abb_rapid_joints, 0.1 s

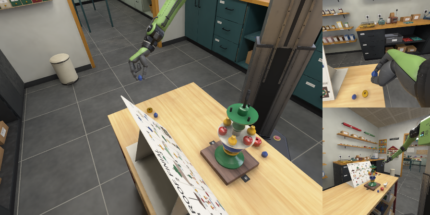R joints -31 61 61 7 127, 328 -648 939, 54 26 -80, 44 -90 0, 7, tips 15 30 124, 16 58 126, 7 45 63, -10 43 56. Torso joints 890. Camera 975 -286 1403, -68 -28 -67, -31 95 -8
MoveAbsJ [-31.2,60.7,60.5,7.2,127.0], vmax, fine, tool0;
g_MoveTo 6.6;
Set_thumb [15.3,30.0,124.1];
Set_index [15.7,58.5,125.5];
Set_middle [6.9,44.7,62.9];
Set_ring [-10.0,42.7,55.9];
Set_torso [890.0];

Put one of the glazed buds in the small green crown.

MoveAbsJ [-31.6,60.8,65.1,3.3,127.0], vmax, fine, tool0;
g_MoveTo 0.0;
Set_thumb [16.0,42.5,120.4];
Set_index [17.4,47.0,121.9];
Set_middle [6.9,44.7,62.7];
Set_ring [-10.0,42.0,56.7];
